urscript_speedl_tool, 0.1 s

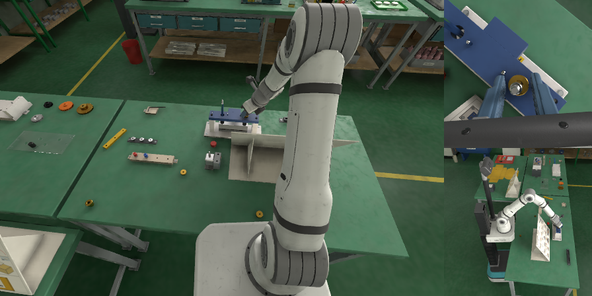R 111 625 665, -28 89 35, 77 0 63, 31. Base. Head -2 53. Camera 764, 0 80 60, 100 0 0

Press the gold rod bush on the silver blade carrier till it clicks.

speedl(in_tool([0.007, 0.004, -0.020, 0.00, 0.00, 0.00]), a=5)
rq_move(184)
set_base([0.000, 0.000, 0.00])
set_head([0.00, 0.00])
